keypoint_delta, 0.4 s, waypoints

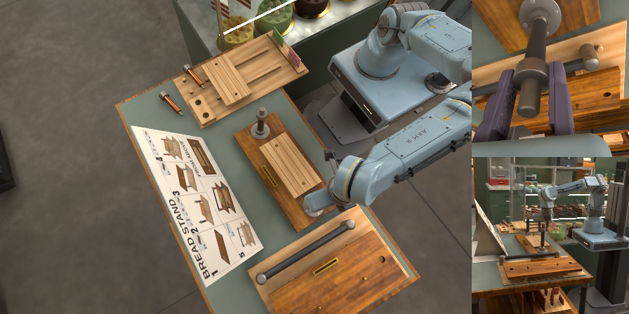R 211 697 116, 0 100 0, 93 0 37, 31. Base. Camera 853, -5 95 32, 100 5 0

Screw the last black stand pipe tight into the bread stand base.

R501500492526500522473500477 B500500500
